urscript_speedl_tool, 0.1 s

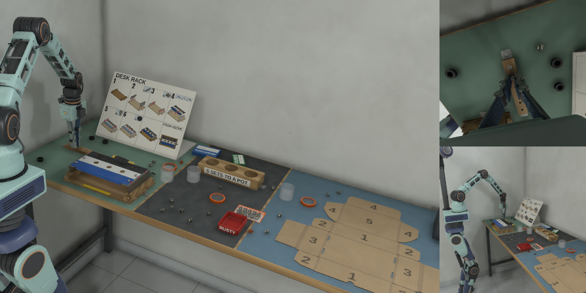R -525 928 1755, 1 100 0, 42 0 91, 10. Base. Camera 962, 4 45 89, 100 -9 0

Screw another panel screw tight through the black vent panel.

speedl(in_tool([0.000, 0.000, 0.000, 0.00, 0.00, 0.00]), a=5)
rq_move(246)
set_base([0.000, 0.000, 0.00])
